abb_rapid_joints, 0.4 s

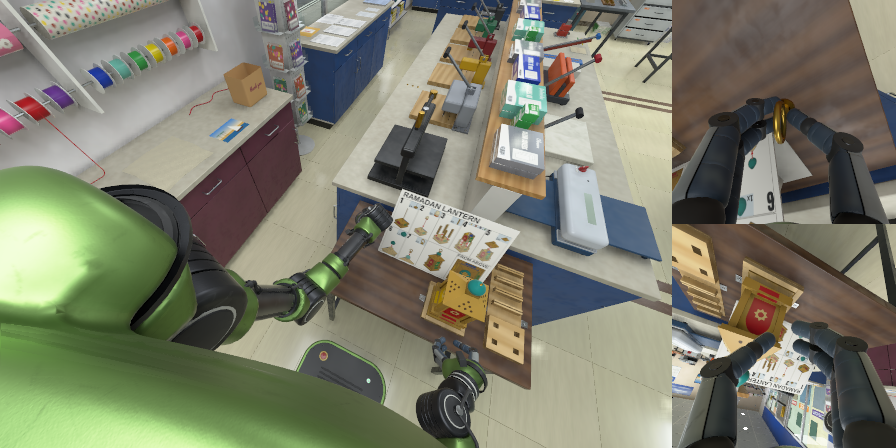R joints -39 -53 138 -66 -73 -54, 299 -230 204, 63 6 -77, -42 86 -28, 17, tips 0 -18 146, 12 16 147, -12 17 147. L joints -16 15 80 -32 -81 -112, 571 127 93, -6 -8 -100, 63 77 -10, 4, tips 0 12 144, 12 -11 147, -12 -8 147. Torso joints 741. Base. Camera 94 29 934, 50 24 -83, 43 -90 0
T_ROB_R: MoveAbsJ [-39.3,-52.6,137.6,-65.9,-72.9,-53.7], vmax, fine, tool0;
T_ROB_R: g_MoveTo 17.4;
T_ROB_R: Set_thumb [0.0,-18.0,145.8];
T_ROB_R: Set_index [11.5,16.4,146.7];
T_ROB_R: Set_middle [-11.5,16.5,146.9];
T_ROB_L: MoveAbsJ [-15.8,15.0,79.9,-31.5,-81.0,-112.4], vmax, fine, tool0;
T_ROB_L: g_MoveTo 4.3;
T_ROB_L: Set_thumb [0.0,11.7,144.0];
T_ROB_L: Set_index [11.5,-11.1,147.3];
T_ROB_L: Set_middle [-11.5,-8.2,146.6];
Set_torso [740.9];
Set_base [0.0,0.0,0.0];

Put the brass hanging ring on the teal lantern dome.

T_ROB_R: MoveAbsJ [-39.3,-52.6,137.6,-66.0,-73.0,-53.6], vmax, fine, tool0;
T_ROB_R: g_MoveTo 17.5;
T_ROB_R: Set_thumb [0.0,-18.1,145.7];
T_ROB_R: Set_index [11.5,16.2,147.0];
T_ROB_R: Set_middle [-11.5,16.6,146.8];
T_ROB_L: MoveAbsJ [-16.1,13.9,82.3,-31.4,-82.6,-113.1], vmax, fine, tool0;
T_ROB_L: g_MoveTo 0.0;
T_ROB_L: Set_thumb [0.0,-3.6,136.7];
T_ROB_L: Set_index [11.5,5.5,139.7];
T_ROB_L: Set_middle [-11.5,5.4,140.0];
